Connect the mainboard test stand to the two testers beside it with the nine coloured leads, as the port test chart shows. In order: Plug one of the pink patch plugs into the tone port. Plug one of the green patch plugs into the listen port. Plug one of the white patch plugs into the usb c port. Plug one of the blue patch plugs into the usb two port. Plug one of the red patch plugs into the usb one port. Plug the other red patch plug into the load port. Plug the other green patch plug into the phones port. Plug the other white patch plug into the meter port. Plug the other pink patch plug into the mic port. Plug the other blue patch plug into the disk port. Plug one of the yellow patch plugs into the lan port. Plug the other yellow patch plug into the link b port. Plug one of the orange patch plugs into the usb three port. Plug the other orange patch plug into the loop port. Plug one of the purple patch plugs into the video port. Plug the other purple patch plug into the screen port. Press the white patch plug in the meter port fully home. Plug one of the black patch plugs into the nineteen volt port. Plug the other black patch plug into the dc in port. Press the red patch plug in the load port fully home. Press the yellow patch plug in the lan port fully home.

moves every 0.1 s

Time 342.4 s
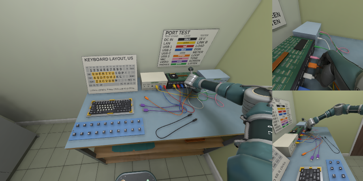C545 R616634391499587549600502497000t515539606i518558607m506543575r490540566l479539560e602558293 E496545

Rt505496502
hold
Ri500500502
Rt506496503
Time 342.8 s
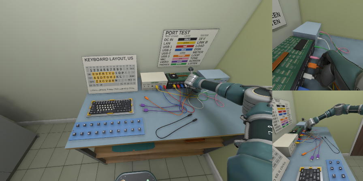C545 R616634391500587550600502497000t516538606i519557608m506543574r490540566l479539560e602558293 E496545

R494497508501499498500
R494496508501499497500t506496502
R493496509501499501500t507496502
R493496509501499506500
